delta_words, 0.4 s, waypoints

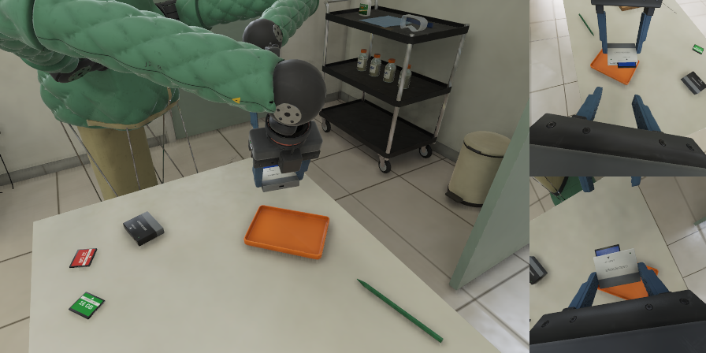R 16 378 533, -9 93 37, 97 0 24, 69. L 4 354 664, 7 72 -69, -100 9 -1, 54. Camera 498, -2 58 82, 100 3 0

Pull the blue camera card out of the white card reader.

R right 0 close 10 L left 15 down 15 near 58 tipnear 7 ccw 13 tipleft 4
